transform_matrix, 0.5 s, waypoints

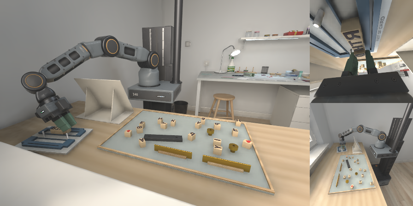R 624 -121 48, -9 49 -87, -98 -18 0, 23. Base. Camera 996 361 312, -89 -31 -33, -32 95 -1
matrix: 0.159 -0.983 -0.090 0.624 -0.851 -0.183 0.492 -0.121 -0.501 -0.002 -0.866 0.048; gripper: 0.023
base: 0.000 0.000 0.000

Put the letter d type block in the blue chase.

matrix: 0.160 -0.983 -0.090 0.624 -0.851 -0.183 0.491 -0.121 -0.500 -0.002 -0.866 0.039; gripper: 0.000
